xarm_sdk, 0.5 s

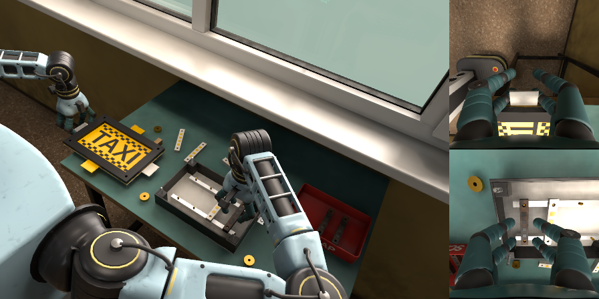R 413 -257 63, 0 -1 -100, 0 100 -1, 27, tips 19 -22 131, 19 22 131, -19 22 131, -19 -22 131. L 395 318 14, 0 0 -100, 100 2 0, 25, tips 19 20 131, 19 -20 131, -19 -21 131, -19 20 131. Base. Camera -11 -420 731, 62 32 -72, 55 -83 10
right.set_servo_cartesian([412.8, -257.4, 63.1, -179.5, -0.2, -179.8])
right.set_gripper_position(207)
right.move_thumb(18.9, -21.6, 131.5)
right.move_index(18.6, 21.8, 131.2)
right.move_middle(-18.6, 21.6, 131.0)
right.move_ring(-18.6, -21.5, 131.4)
left.set_servo_cartesian([395.0, 317.9, 13.6, -179.8, 0.0, 90.9])
left.set_gripper_position(188)
left.move_thumb(18.8, 20.4, 130.8)
left.move_index(18.6, -20.4, 130.9)
left.move_middle(-18.6, -20.6, 130.8)
left.move_ring(-18.6, 20.1, 130.8)
base.move(0.0, 0.0, 0.0)

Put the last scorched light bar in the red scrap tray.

right.set_servo_cartesian([412.3, -257.9, 34.4, -179.7, -0.3, -179.8])
right.set_gripper_position(209)
right.move_thumb(18.9, -21.2, 131.1)
right.move_index(18.6, 21.9, 131.1)
right.move_middle(-18.6, 21.8, 131.0)
right.move_ring(-18.6, -21.5, 130.9)
left.set_servo_cartesian([394.8, 317.8, 14.3, -179.8, 0.0, 90.9])
left.set_gripper_position(191)
left.move_thumb(18.8, 20.6, 130.8)
left.move_index(18.6, -20.7, 130.9)
left.move_middle(-18.6, -15.2, 129.7)
left.move_ring(-18.6, 15.1, 129.7)
base.move(0.0, -0.1, 0.0)
